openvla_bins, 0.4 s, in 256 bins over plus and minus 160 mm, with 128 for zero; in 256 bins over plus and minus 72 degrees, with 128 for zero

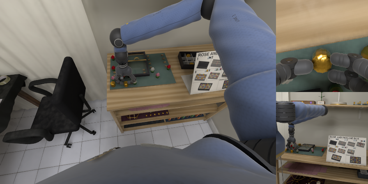R -94 -71 851, 1 55 84, -99 -11 8, 25, tips 0 -26 158, 15 22 160, -15 21 160. Base. Head -6 57. Camera 715, 0 -55 -84

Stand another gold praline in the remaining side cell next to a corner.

128 124 122 128 128 128 16 128 129 128 128 127 128 128 126 128 128 128 128 128 128
